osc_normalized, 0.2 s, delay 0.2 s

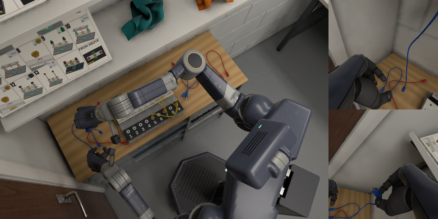R 622 105 461, 26 4 -97, 77 60 23, 2, tips 16 34 124, 17 57 126, 7 45 63, -10 43 57, -22 42 52. L 588 147 268, 30 -57 -76, -88 -47 0, 12, tips 15 -28 124, 16 -65 125, 6 -43 74, -10 -40 66, -21 -40 59. Base. Camera 244 213 1444, 14 -29 -95, -89 -45 1

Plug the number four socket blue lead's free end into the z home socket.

[0.003, -0.005, -0.249, 0.070, 0.010, -0.067, 1.00, 0.000, 0.000, 0.000, 0.000, 0.008, -0.001, 0.000, 0.000, 0.000, 0.000, 0.000, 0.000, 0.000, 0.000, 0.000, 0.001, -0.003, -0.267, 0.016, 0.011, 0.077, 0.76, 0.000, 0.000, 0.000, 0.000, 0.000, 0.000, 0.000, 0.000, 0.000, 0.000, 0.000, 0.000, 0.000, 0.000, 0.000, 0.000, 0.000, 0.000]
